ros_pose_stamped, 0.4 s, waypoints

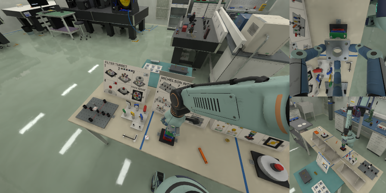R 284 167 186, 1 -3 -100, -87 50 -3, 51, tips 0 -39 146, 33 18 146, -21 11 145. Base. Camera 41 235 699, 59 20 -78, 33 -95 0
pose: {position: {x: 0.2845, y: 0.1668, z: 0.1864}, orientation: {x: 0.500, y: -0.866, z: 0.016, w: 0.001}}
gripper: {position: 0.0510}
thumb: {thumb_x: 0.0000, thumb_y: -0.0394, thumb_z: 0.1462}
index: {index_x: 0.0332, index_y: 0.0183, index_z: 0.1458}
middle: {middle_x: -0.0206, middle_y: 0.0106, middle_z: 0.1454}
base: {forward: 0.0000, left: 0.0000, turn_left: 0.000}

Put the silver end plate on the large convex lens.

pose: {position: {x: 0.2830, y: 0.1642, z: 0.1789}, orientation: {x: 0.493, y: -0.870, z: 0.016, w: -0.005}}
gripper: {position: 0.0358}
thumb: {thumb_x: 0.0000, thumb_y: -0.0281, thumb_z: 0.1433}
index: {index_x: 0.0226, index_y: 0.0067, index_z: 0.1420}
middle: {middle_x: -0.0175, middle_y: 0.0081, middle_z: 0.1441}
base: {forward: 0.0000, left: 0.0001, turn_left: 0.000}
